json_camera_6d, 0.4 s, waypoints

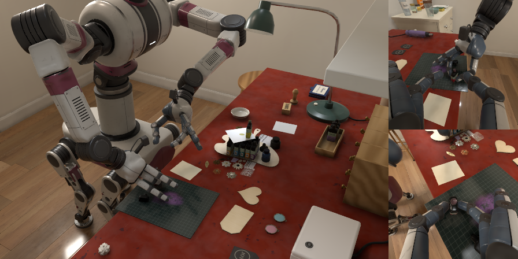R -115 143 1147, 63 40 67, 54 40 -74, 15, tips 0 -17 145, 23 84 143, 0 16 146, -23 84 143. L -87 34 1147, -31 82 -48, -92 -15 36, 39, tips 0 29 145, 23 -102 129, 0 -27 147, -23 -102 129. Camera 778, 0 -84 -55
{"right": {"position": [-0.115, 0.143, 1.147], "rotation": [0.566, -0.824, -0.034, 0.537, 0.400, -0.743], "gripper": 0.015, "thumb": [0.000, -0.017, 0.145], "index": [0.023, 0.084, 0.143], "middle": [0.000, 0.016, 0.146], "ring": [-0.023, 0.084, 0.143]}, "left": {"position": [-0.087, 0.034, 1.147], "rotation": [-0.223, -0.554, -0.802, -0.923, -0.145, 0.357], "gripper": 0.039, "thumb": [0.000, 0.029, 0.145], "index": [0.023, -0.102, 0.129], "middle": [0.000, -0.027, 0.147], "ring": [-0.023, -0.102, 0.129]}}

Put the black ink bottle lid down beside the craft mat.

{"right": {"position": [-0.115, 0.143, 1.147], "rotation": [0.566, -0.823, -0.034, 0.537, 0.400, -0.743], "gripper": 0.031, "thumb": [0.000, -0.024, 0.145], "index": [0.023, 0.094, 0.136], "middle": [0.000, 0.022, 0.146], "ring": [-0.023, 0.094, 0.136]}, "left": {"position": [-0.066, -0.004, 1.181], "rotation": [-0.222, -0.554, -0.802, -0.922, -0.148, 0.358], "gripper": 0.039, "thumb": [0.000, 0.030, 0.145], "index": [0.023, -0.103, 0.129], "middle": [0.000, -0.028, 0.147], "ring": [-0.023, -0.103, 0.129]}}
